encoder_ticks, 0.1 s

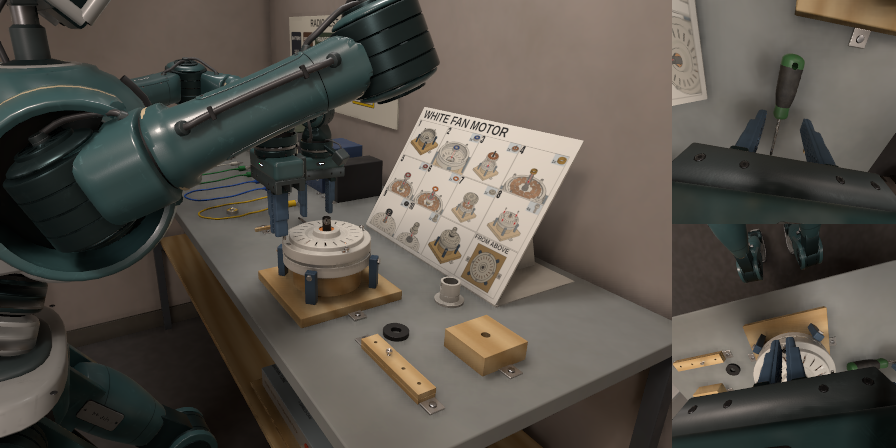R joints 114 18 -104 117 -72 75 94, 325 -15 135, 0 0 -100, 0 100 0, 8. L joints 97 41 -104 92 -85 81 -44, 499 208 68, -1 1 -100, -100 7 1, 48. Torso joints 322. Base. Camera 50 -731 436, 44 82 -36, 88 -47 0
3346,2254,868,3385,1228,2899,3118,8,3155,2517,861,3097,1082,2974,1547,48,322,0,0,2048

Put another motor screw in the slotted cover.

3336,2249,861,3368,1219,2897,3106,5,3155,2518,861,3098,1082,2974,1548,48,322,0,0,2048
